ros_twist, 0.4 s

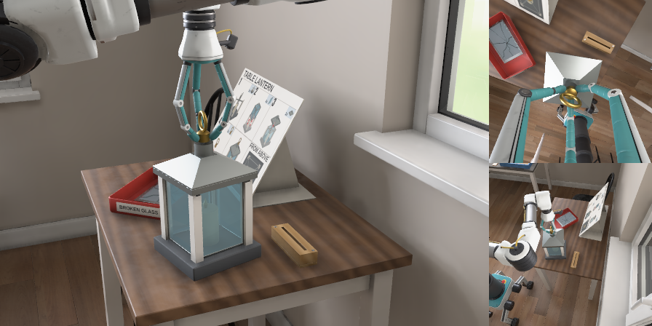R 365 -540 264, 0 0 -100, -100 7 0, 23, tips 0 -17 200, 16 9 199, -15 9 200. Base. Camera -696 -254 605, 89 -31 -35, -33 -94 -1

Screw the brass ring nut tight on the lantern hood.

twist: {linear: {x: 0.000, y: -0.001, z: -0.002}, angular: {x: -0.01, y: 0.01, z: -1.59}}
gripper: {position: 0.005}
thumb: {thumb_x: 0.000, thumb_y: 0.042, thumb_z: -0.017}
index: {index_x: -0.053, index_y: -0.028, index_z: -0.022}
middle: {middle_x: 0.048, middle_y: -0.030, middle_z: -0.022}
cmd_vel: {linear: {x: 0.000, y: 0.000}, angular: {z: 0.000}}
